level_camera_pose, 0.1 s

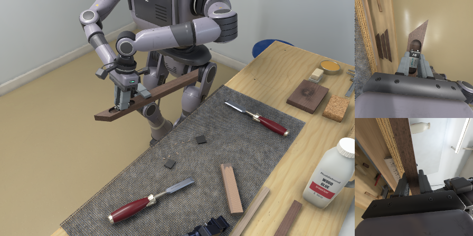R -115 630 742, 61 0 -79, 2 -100 2, 27. L -193 601 685, -21 96 -16, -62 0 78, 25. Camera 677, -1 70 71, 100 1 0
R471658435561500421502400502027 L452650421479596484438500578025

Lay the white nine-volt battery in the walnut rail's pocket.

R471657435561500421503400502000 L452650421479596483438500578036
